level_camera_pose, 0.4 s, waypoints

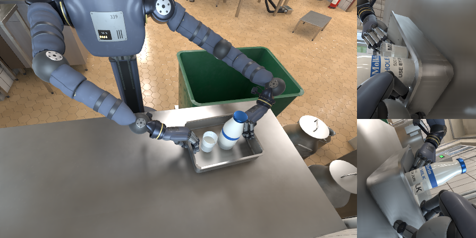R 81 613 309, 48 78 -40, 87 -37 33, 2, tips 45 41 120, 21 56 122, 4 59 121, -14 61 120, -28 75 109. L 337 625 390, 15 81 -56, 97 0 25, 0, tips 15 -39 124, 17 -51 124, 4 -52 125, -12 -51 121, -28 -51 109. Camera 651, 5 80 59, 100 -6 0
R520653327548578460587463533002t500500500i500500500m500500500r500500500l500500500 L584656347515581444597500525000t500500500i500500500m500500500r500500500l500500500

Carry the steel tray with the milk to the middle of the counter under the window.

R518647327549577460587461531000t494530485i499490495m500490494r502491496l501501500 L582650347515581443597500525000t504469483i503515493m500506497r500505498l501502499
